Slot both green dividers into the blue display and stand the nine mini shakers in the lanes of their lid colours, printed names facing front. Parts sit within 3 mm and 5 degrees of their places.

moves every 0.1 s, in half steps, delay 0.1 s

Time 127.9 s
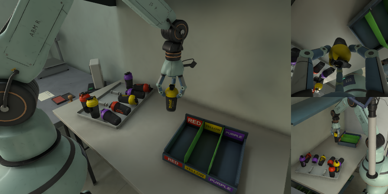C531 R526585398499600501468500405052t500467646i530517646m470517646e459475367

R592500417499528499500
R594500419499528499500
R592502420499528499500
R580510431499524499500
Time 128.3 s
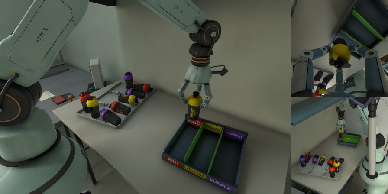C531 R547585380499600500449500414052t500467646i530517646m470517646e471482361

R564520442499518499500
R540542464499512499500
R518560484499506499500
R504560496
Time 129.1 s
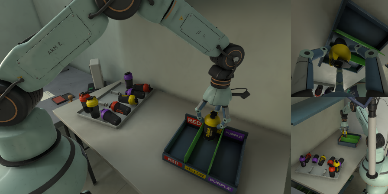C531 R559600369500600500438500421052t500467646i530517646m470517646e484496356

hold
R500502500
R501508499
R503516497501498499500
R503514497
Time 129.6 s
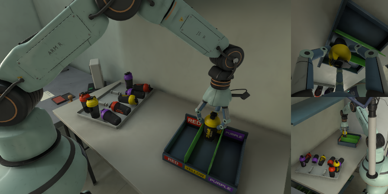C531 R559601369500600500439500421052t500467646i530517646m470517646e484496356

R500508497
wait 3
Rt500505498i493496498m507496498
Rt500499500i499500500m501500500
Rt500498500i502501500m498501500
Rt500496500i503502500m496502500
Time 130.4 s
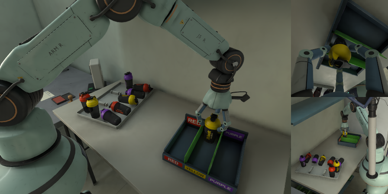C531 R560603368500600500439500421055t500465646i531518646m469518646e485497356

Rt500489500i509505500m491505500
Rt500489500i509505500
Rt500493500i506504500
hold
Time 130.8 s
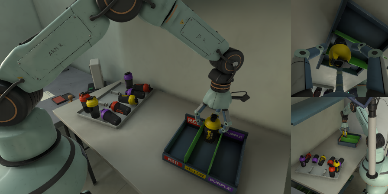C531 R560603368500600500439500421074t500455646i539522647m462522646e485497356

R500484500
R500456500
R488434505500496500500
R471428513500492500500
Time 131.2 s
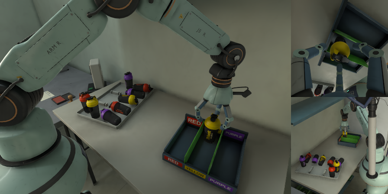C531 R559596369501600500439501420076t500454646i540523646m460523646e484495356

R446442524499486501500
R417468537499478501500
R398488546500474500500
R390496548501472501500
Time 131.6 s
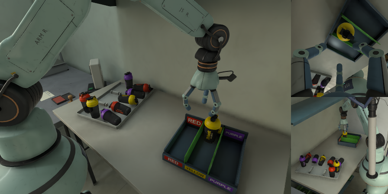C531 R545586375501600500450500413076t500454646i540523646m460523646e473483357

R390498548500470503500
R390500548500470503500
R390500548501472501500
R387500548501472501500
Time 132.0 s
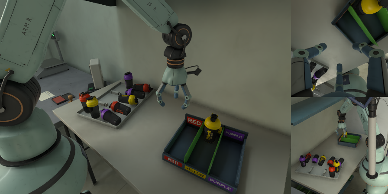C531 R521586385501600500470500404076t500454646i540523646m460523646e458472361

R387498548499470501500
R390498548499470501500
R391500549501472501500
R390500548501472501500
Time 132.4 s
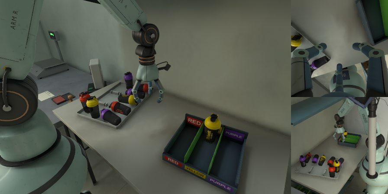C531 R496586396501600500492500400076t500454646i540523646m460523646e444465363

R390500548500472503500
R388500549500470503500
R391500549501470501500
R391500549501472501500
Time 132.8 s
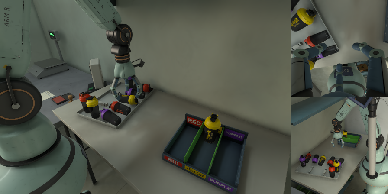C531 R472586406501600500515499401076t500454646i540523646m460523646e432461363

R388500549500472503500
R388500552500472503500
R390500551500470503500
R390500551503470503500
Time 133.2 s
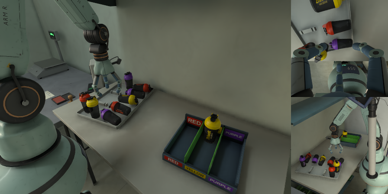C531 R448586417501600499535499406076t500454646i540523646m460523646e424459364

R387500551503472503500
R390500551500472503500
R398504548500474503500
R411510542500478503500
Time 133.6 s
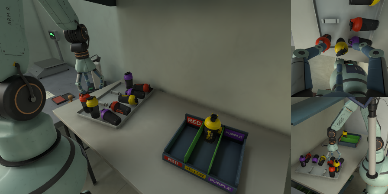C531 R424586427501600500555499417076t500454646i540523646m460523646e418460368

R436520531501484501500
R467532517501492501500
R487530509500496503500
hold
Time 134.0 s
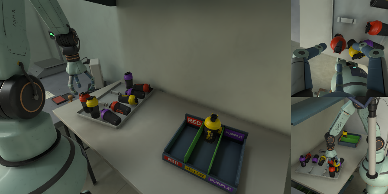C531 R412591432501600500563499423076t500454646i540523646m460523646e414462375

R500502500
R500500500
hold
R500500503500510500500
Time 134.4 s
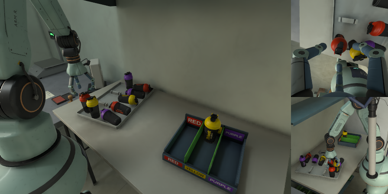C531 R412592433500600500564500423076t500454646i540523646m460523646e414463377

R500500503500530500500
R500502503500538500500
R500504503501534499500
R499504501501524499500
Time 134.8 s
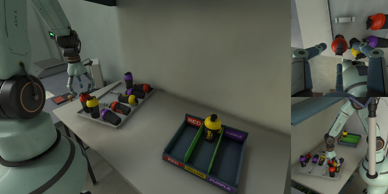C531 R412592433500600500546500411076t500454646i540523646m460523646e414463378

hold
R500502500
hold
hold
